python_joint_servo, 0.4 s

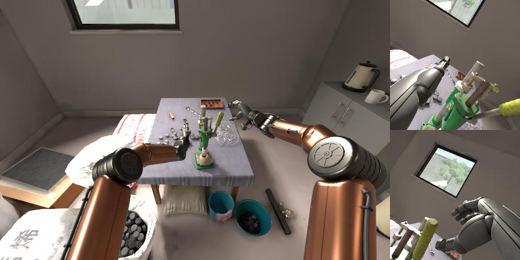R joints 19 48 13 71 -83 -31 62, 734 -188 463, 55 53 -64, 72 9 69, 50, tips 12 8 105, 18 71 105, 3 71 105, -10 72 102. L joints 1 72 14 69 -14 -33 62, 754 -27 344, 54 -82 -16, -83 -55 4, 25, tips 46 -87 62, 22 -120 82, 3 -129 86, -14 -122 82. Torso joints 29. Camera 67 -2 881, 79 -2 -62, -2 -100 0
right.servo_j([0.338, 0.838, 0.232, 1.235, -1.450, -0.540, 1.084])
right.gripper.move(0.050)
right.move_thumb(0.012, 0.008, 0.105)
right.move_index(0.018, 0.071, 0.105)
right.move_middle(0.003, 0.071, 0.105)
right.move_ring(-0.010, 0.072, 0.102)
left.servo_j([0.020, 1.248, 0.246, 1.202, -0.241, -0.581, 1.089])
left.gripper.move(0.025)
left.move_thumb(0.046, -0.087, 0.062)
left.move_index(0.022, -0.120, 0.082)
left.move_middle(0.003, -0.129, 0.086)
left.move_ring(-0.014, -0.122, 0.082)
torso.move(0.029)

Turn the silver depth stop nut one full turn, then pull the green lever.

right.servo_j([0.338, 0.838, 0.232, 1.234, -1.451, -0.540, 1.084])
right.gripper.move(0.051)
right.move_ring(-0.010, 0.071, 0.102)
left.servo_j([-0.150, 1.292, 0.061, 1.074, 0.271, -0.601, 0.817])
left.gripper.move(0.024)
left.move_index(0.022, -0.120, 0.081)
left.move_middle(0.003, -0.128, 0.086)
left.move_ring(-0.015, -0.123, 0.081)
